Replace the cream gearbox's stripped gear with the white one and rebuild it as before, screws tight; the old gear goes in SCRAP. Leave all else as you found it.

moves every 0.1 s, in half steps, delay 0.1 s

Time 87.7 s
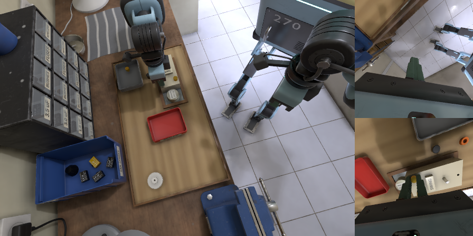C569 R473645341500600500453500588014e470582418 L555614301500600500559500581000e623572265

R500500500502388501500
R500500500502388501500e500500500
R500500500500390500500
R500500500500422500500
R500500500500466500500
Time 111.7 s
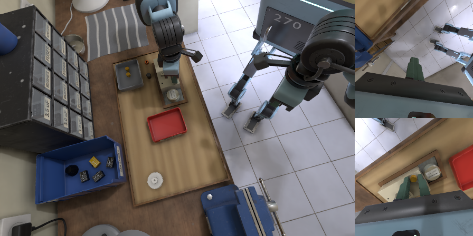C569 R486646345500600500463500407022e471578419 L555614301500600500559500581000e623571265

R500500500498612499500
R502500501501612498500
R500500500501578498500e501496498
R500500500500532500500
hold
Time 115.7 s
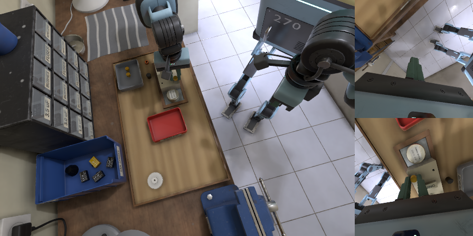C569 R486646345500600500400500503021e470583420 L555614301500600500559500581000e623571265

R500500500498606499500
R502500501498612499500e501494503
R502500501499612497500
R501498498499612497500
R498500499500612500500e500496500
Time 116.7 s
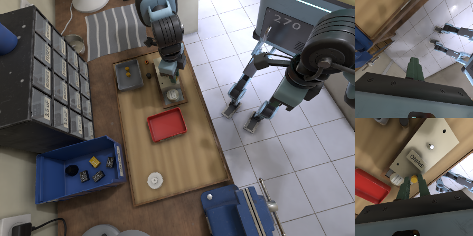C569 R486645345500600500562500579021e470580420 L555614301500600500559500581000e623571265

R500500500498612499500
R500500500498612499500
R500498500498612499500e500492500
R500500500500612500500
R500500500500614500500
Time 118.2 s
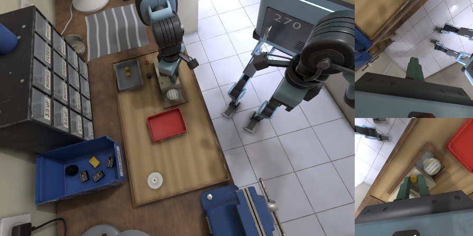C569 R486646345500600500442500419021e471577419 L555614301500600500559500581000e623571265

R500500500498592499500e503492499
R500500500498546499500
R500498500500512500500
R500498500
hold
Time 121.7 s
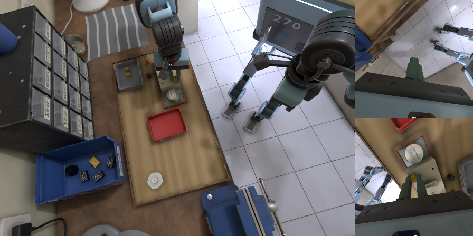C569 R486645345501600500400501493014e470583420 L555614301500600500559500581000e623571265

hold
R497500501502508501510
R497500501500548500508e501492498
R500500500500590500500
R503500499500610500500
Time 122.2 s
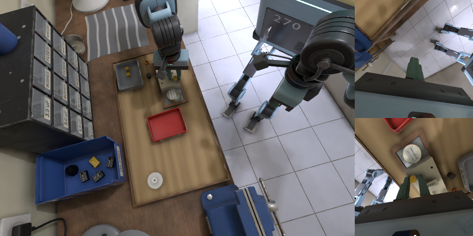C569 R485645345500600501404500527022e470582420 L555614301500600500559500581000e623571265

R503500499498612499500e501496498
R500500500498612499500
R500500500498612499500
R500500500498614499500e501494498
R500500500500612500500
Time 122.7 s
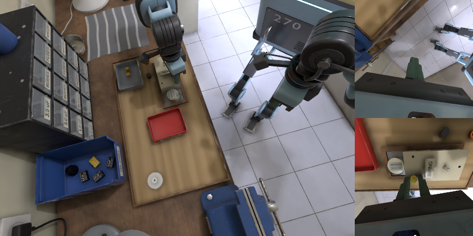C569 R486645345500600500478500598022e470581420 L555614301500600500559500581000e623571265

R500500500500612500500
R500500500498612499500
R500500500498612499500e501494498
R500500500499612497500
R500500500498614499500
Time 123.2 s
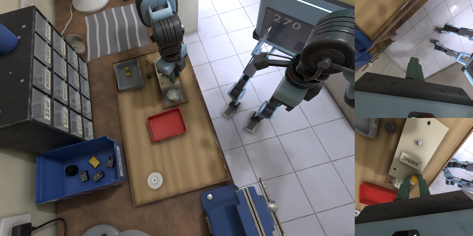C569 R486645345500600500581500558022e470580420 L555614301500600500559500581000e623571265

R500500500498614499500e500492500
R500500500498612499500
R500500500500612500500
R500498500500612500500
R498500499498612499500e499492497
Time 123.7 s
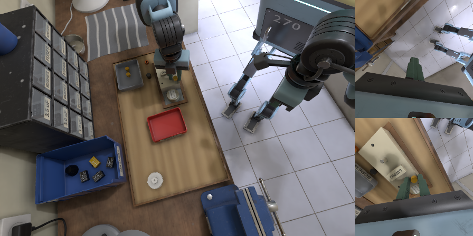C569 R486645345499600500590500456022e470580420 L555614301500600500559500581000e623571265

R500500500498602499500
R500500500500560500500
R500502500500520500500
hold
hold
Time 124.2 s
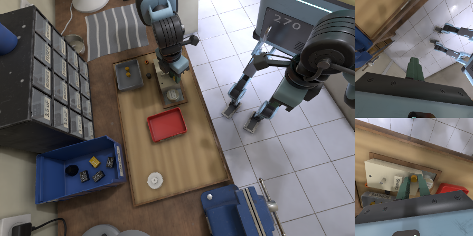C569 R486645345499600500567500426022e471579420 L555614301500600500559500581000e623571265

R500500500500452500490
R500500500502404501500e498500499
R499500502502388501500
R499500502502388501496
R499500502502388501500e499502502
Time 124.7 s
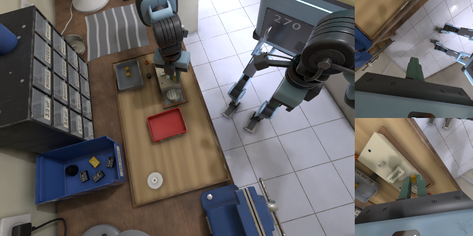C569 R486645345500600500600500505014e470580420 L555614301500600500559500581000e623571265

R499500502502388501500
R499500502501386503500
R499500502501386503500e500500500
R497500501502388501500
R497500501502388501500
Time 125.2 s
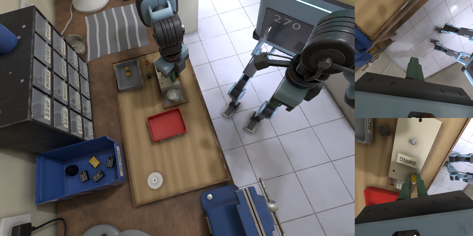C569 R486645345500600500552500585014e470580420 L555614301500600500559500581000e623571265

R497500501500388500500
R497500501499388502500e499500504
R497500501501388503500
R497500501501388503500
R497500501502388501500e499504502
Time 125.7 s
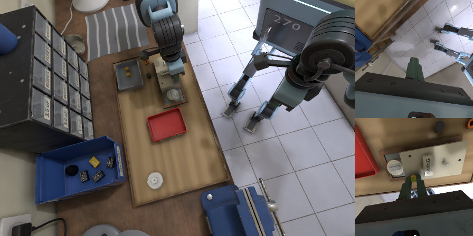C569 R486645345501600500441500581014e470582420 L555614301500600500559500581000e623572265

R497500501502388501500
R497500501501388503500e500500500
R498500499499388502500
R498500499500398500500
R498498499502440501500
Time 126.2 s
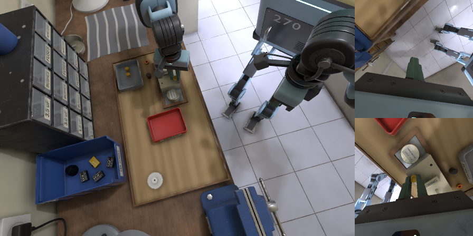C569 R486645345501600501400501496014e470583420 L555614301500600500559500581000e623571265

R498494499499480502500
Re502490501
R498498499500500500500
hold
hold
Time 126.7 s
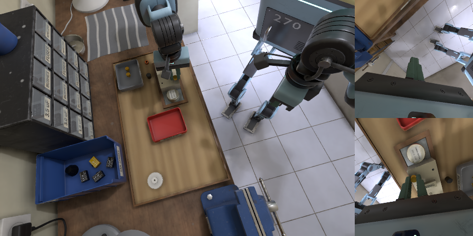C569 R486644345501600501400501492014e470582420 L555614301500600500559500581000e623571265

R500476500499534502500
R496456499499568502500
R473460504498588499500
R447478507499596497500e500492514
R432488507499598497500e502494516
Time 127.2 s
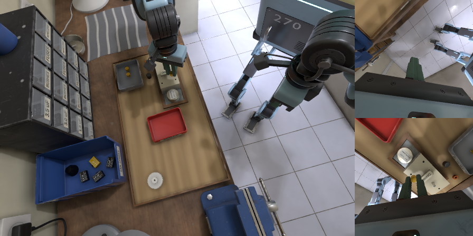C569 R480637346500600500414500552014e470579422 L555614301500600500559500581000e623571265

R429496508500598500500e501498513
R431498509500600500500e500502510
R431500509500598500500e498502506
R429500508500598500500e499500502
R429500508499598502500e500500500
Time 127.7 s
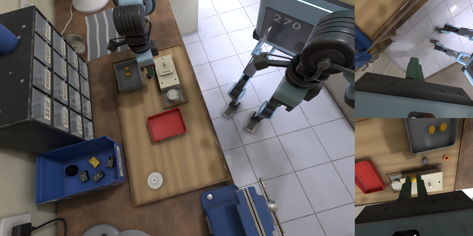C569 R458636348501600500501500600014e471579424 L555614301500600500559500581000e623571265

R431500509499598502500e499500497
R431504509500598500500e500500493
R432512507498600499500e497500486
R438524506498598499500
R452540504499598502500
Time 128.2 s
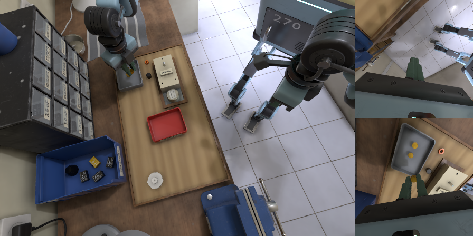C569 R440640350501600499582500558014e470580422 L555614301500600500559500581000e623571265

R469554503499592502500
R484562502500560500500
R494558501500524500500
R500534500500506500500
R502510501
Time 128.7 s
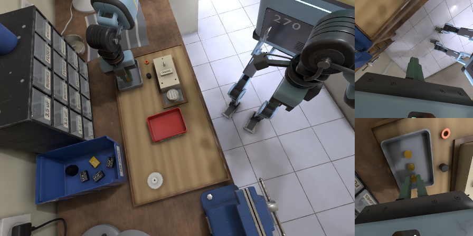C569 R437653351500600500597500523014e470586420 L555614301500600500559500581000e623571265

hold
hold
hold
R500504500
R500510500
R500510500
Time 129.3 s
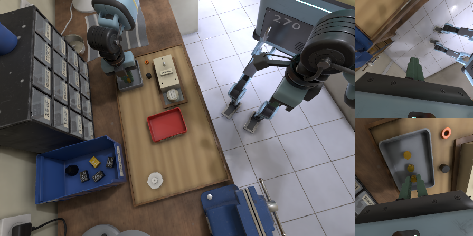C569 R437654351500600500597500523014e470586420 L555614301500600500559500581000e623571265

R500500500
hold
hold
hold
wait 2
R500500500500500500510
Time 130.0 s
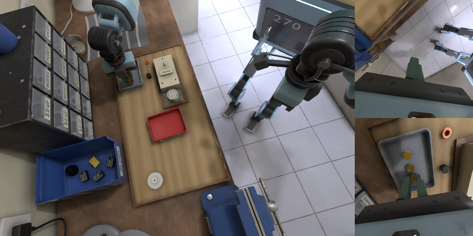C569 R438654351500600500597500524014e470586420 L555614301500600500559500581000e623571265

R500498500
R500486500
R500476500
R500482500
hold
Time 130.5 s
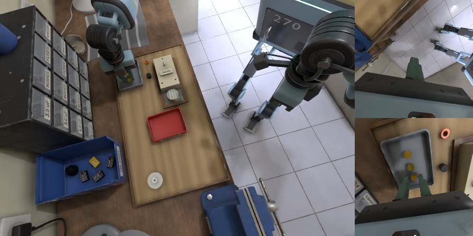C569 R437650351500600500597500524024e470585420 L555614301500600500559500581000e623571265

hold
R506478499500500500532
R517458500
R545452501
R573460503
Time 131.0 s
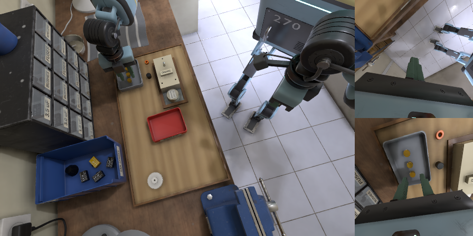C569 R442643351500600499597500524053e470582423 L555614301500600500559500581000e623571265

R589474505
R596492505
R598502506e500494517
R596504505e502494511
R585512502e499498502
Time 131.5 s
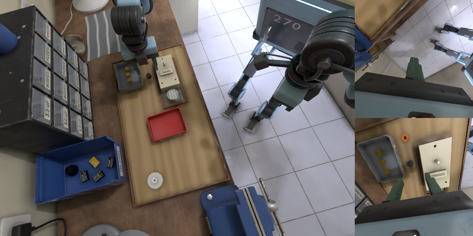C569 R468640352499600500597501524056e471580429 L555614301500600500559500581000e623571265

R568524503501498498500e498504496
R539530503e498506496
R512530501
R500518500
R500506500
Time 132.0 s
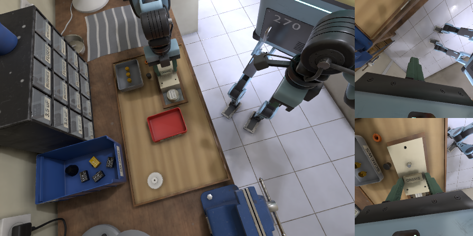C569 R477646352500600500597500524056e471582428 L555614301500600500559500581000e623571265

hold
hold
R498500499500500500486
hold
R498500499
R500498500
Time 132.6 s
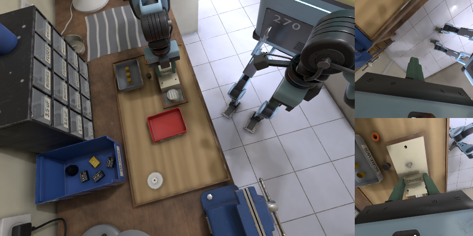C569 R477646352500600500597500524047e471582428 L555614301500600500559500581000e623571265

R500482500
R500464500500500500493
R500452500500500500504
R502448497500494500500
R508444477500478500500
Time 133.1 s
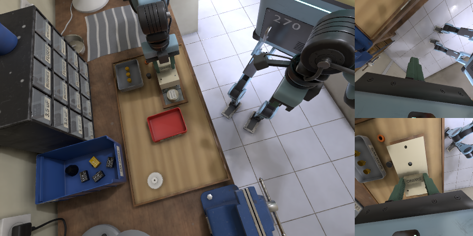C569 R478635351500600500596500528047e471579429 L555614301500600500559500581000e623571265

R516448451502462501500
R523464426502452501500e504468423
R529484411500450500500
R531494405499450502500
R532500406499448502500
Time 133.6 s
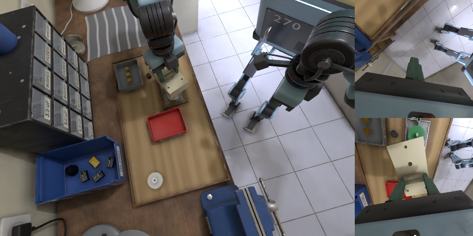C569 R485629329500600500573500568047e472573408 L555614301500600500559500581000e623571265

R531500408500448500500
R530500406500448500500
R531500405497448501500
R531500405497450501500e539500410
R531498408500450500500
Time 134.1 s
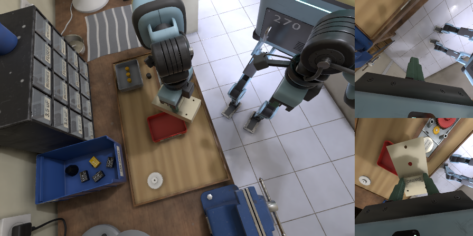C569 R492629306500600500537500593047e480574382 L555614301500600500559500581000e623571265

R531500408500448500500
R531510408499448502500
R528524413499450502500
R520548434499452502500
R511568459499456502500
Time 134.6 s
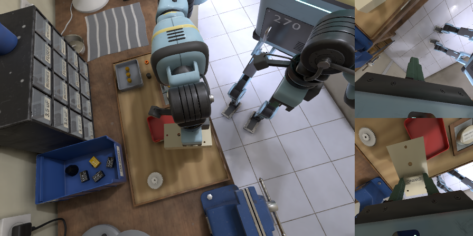C569 R500635282500600500489500599047e496580359 L555614301500600500559500581000e623571265

R502572482499472502500
R499564494500488500500
R498538499
hold
hold
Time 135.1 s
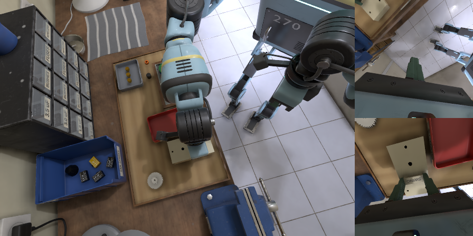C569 R501648280500600500476500597047e498587356 L555614301500600500559500581000e623571265

R499500502
hold
R500504500
R500508500
R500510500
R500508500
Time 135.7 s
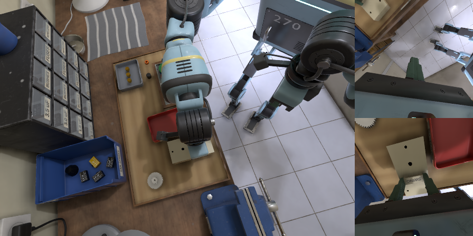C569 R500649280500600500476500597047e498588356 L555614301500600500559500581000e623571265

hold
R500500500
hold
hold
hold
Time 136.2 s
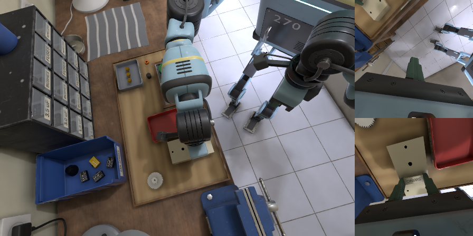C569 R500649280500600500476500597047e498588356 L555614301500600500559500581000e623571265

hold
hold
R500500500500500500510
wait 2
R500500500499500502500
R500486500499504502500
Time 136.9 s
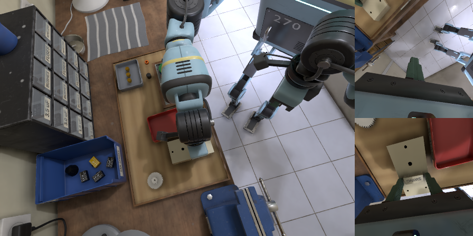C569 R500649280500600500476500597057e497588357 L555614301500600500559500581000e623571265

R499462502500510500500
R493452522500524500500
R481464560500542500500
R471480589498554499500
R466492600499558497500
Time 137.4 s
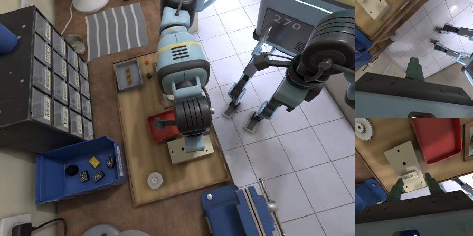C569 R498641288499600500500500600057e488581368 L555614301500600500559500581000e623571265

R467498603501558498500
R468502604501558498500
R467502606501558498500e456488601
R464500606501558498500
R465500605500558500500
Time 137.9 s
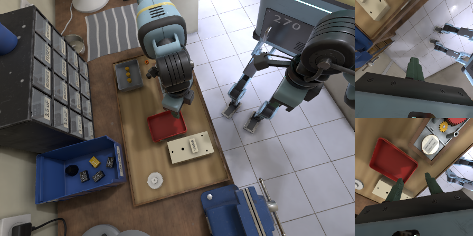C569 R488640320500600499557501582057e474579396 L555614301500600500559500581000e623571265

R467502603500558500500
R467504603501558498500
R467506603501558498500
R470520591501556498500
R476542571501550498500e501516566
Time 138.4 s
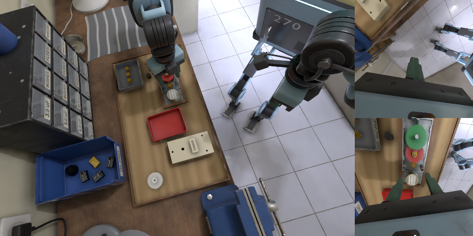C569 R479642347500600499592500540057e470582424 L555614301500600500559500581000e623571265

R485546543502536501500
R493532517502518501500
R499518502
hold
hold
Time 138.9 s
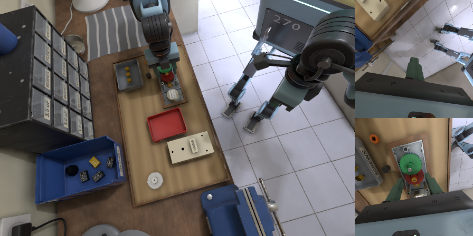C569 R477650353500600500597500523057e470584429 L555614301500600500559500581000e623572265

hold
R500500500500500500460
R501500498500500500460
R501500498500500500463
hold
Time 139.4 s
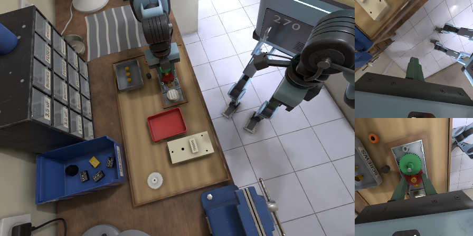C569 R477650353500600500597500524018e470584429 L555614301500600500559500581000e623572265

hold
R500500500500500500496
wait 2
R500482500
R500450500
R496440517
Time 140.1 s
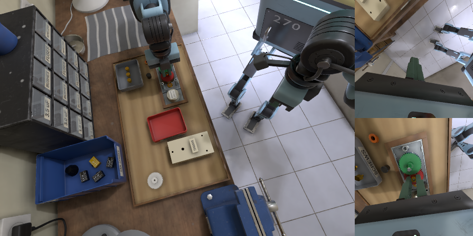C569 R477645353500600500597500523013e471583429 L555614301500600500559500581000e623572265

R487456547
R482478573
R478492582
R478506582
R479518580500498500500
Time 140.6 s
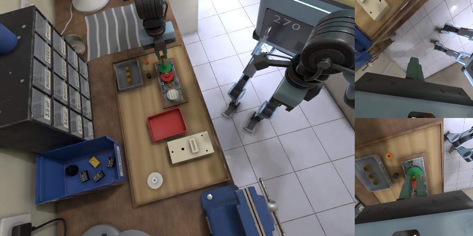C569 R473639369500600500597500523013e475586448 L555614301500600500559500581000e623572265

R483538568
R489558545
R493568524
R497568508
R500550500
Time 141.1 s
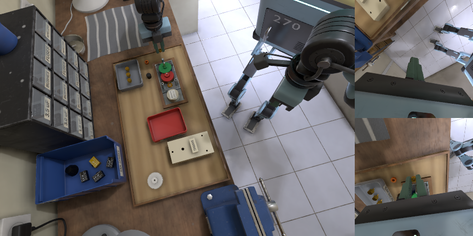C569 R470652382500600500597500524013e479592458 L555614301500600500559500581000e623572265

R500522500
R500504500500500500500
hold
hold
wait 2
R498498499
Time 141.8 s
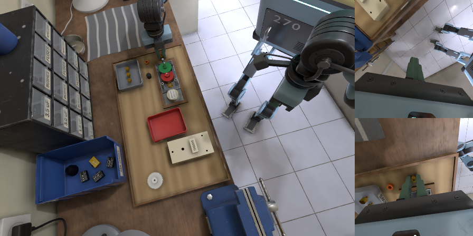C569 R470657382500600500597500524013e479592458 L555614301500600500559500581000e623572265

hold
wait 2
R500502500
R500508500
R500512500
R500510500
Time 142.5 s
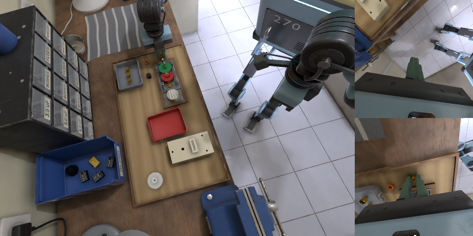C569 R470658382500600500597500524013e479592458 L555614301500600500559500581000e623572265

R500500500
hold
hold
hold
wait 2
R500500500500500500515
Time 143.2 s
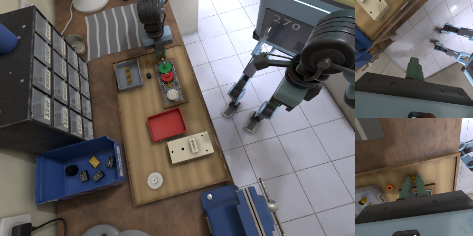C569 R470658382500600500597500524013e479593458 L555614301500600500559500581000e623572265

hold
hold
hold
R500498500
R500478500
R501452498
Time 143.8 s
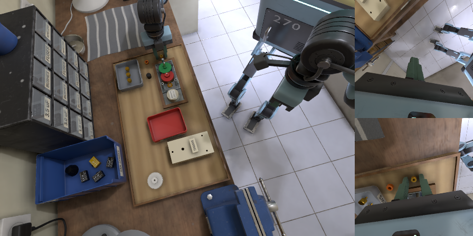C569 R470656382500600500597500524028e479592458 L555614301500600500559500581000e623572265

R504430491
R507420476
R513438449
R520466424
R521496420
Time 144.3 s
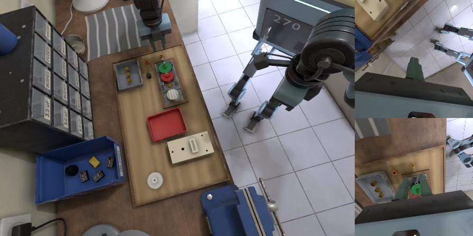C569 R473640371500600500597500524028e475588448 L555614301500600500559500581000e623572265

R518518430e479484431
R511536459
R503542485
R500532500
R499512502
